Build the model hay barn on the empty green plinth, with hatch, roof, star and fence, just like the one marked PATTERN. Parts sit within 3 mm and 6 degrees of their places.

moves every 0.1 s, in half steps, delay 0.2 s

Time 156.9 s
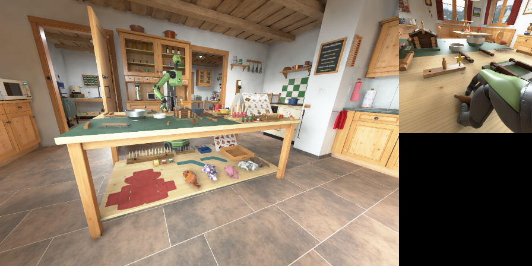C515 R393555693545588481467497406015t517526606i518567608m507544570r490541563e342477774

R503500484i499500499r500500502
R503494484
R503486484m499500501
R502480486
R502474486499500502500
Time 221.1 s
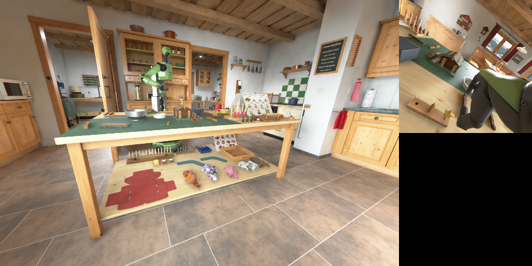C515 R396514663508597478532477408019t516523606i517570608m506543575r490541566e321447720

B506498521
R513496486 B508499532
B507499525
hold
hold
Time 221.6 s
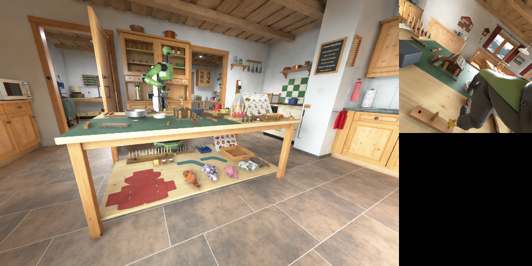C515 R405513663510597478536476410019t516523606i517570608m506543575r490541566e327447717

hold
hold
hold
hold
hold
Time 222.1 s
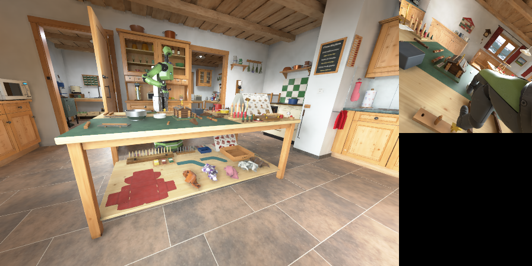C515 R407513664510597478537476410019t516523606i517570608m506543575r490541566e330447716

hold
R509506484500502500500 B500500500
R511518474502506501500
R513542471504512502500
R513562475507516503500r500500501
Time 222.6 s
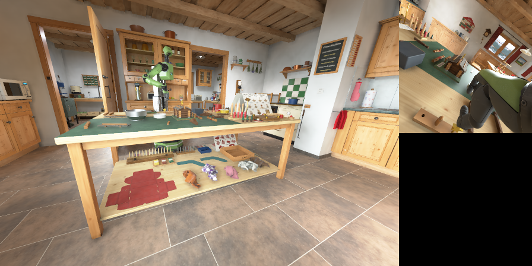C515 R407515663509597478536476410019t516523606i517570608m506543575r490541566e331448717

R516570489510514502500
R518568499512510503500
R517552506510508502500
R515536505
R508518501502502501500
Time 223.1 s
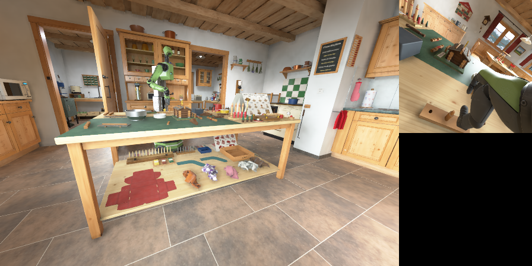C515 R411531662505599487526486404019t516523606i517570608m506543575r490541566e344465726

hold
R503504499
hold
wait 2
R503506499500500500500
R499508502
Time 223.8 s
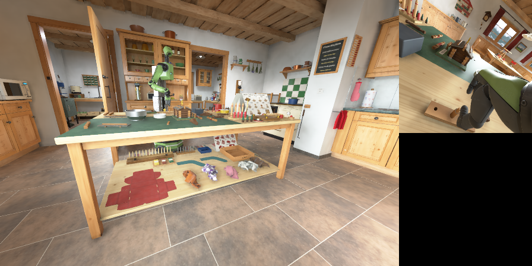C515 R411533662505599488525487404019t516523606i517570608m506543575r490541566e345466727

R498510504
R498508504
hold
R503506499
hold
hold
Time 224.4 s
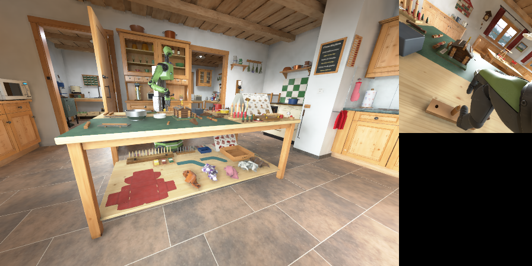C515 R411533663505599488525487404019t516523606i517570608m506543575r490541566e345466727

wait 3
R501512498500498500500
R502520496500496500500
R500532496500492500500
R500542496499490502500t501504500i500497500
R498546495501488503500t500502500i500498499m500500499r500500499
R501540494499490502500t500502500i500497500
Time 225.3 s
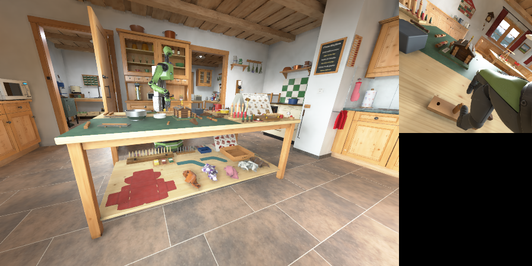C515 R410539663505599489530488405018t517524606i517570608m506543575r490541566e346467729

R500532496500492500500t500501500i500498500
R500526496500494500500t501504499i501495499m500500497r500500498
R501522494500496500500t501500500i500499500m500500501r500500501
R502518495500496500500t500503499i500496499m500500499r500500499
Rt500499501i500502501m500500502r500500501
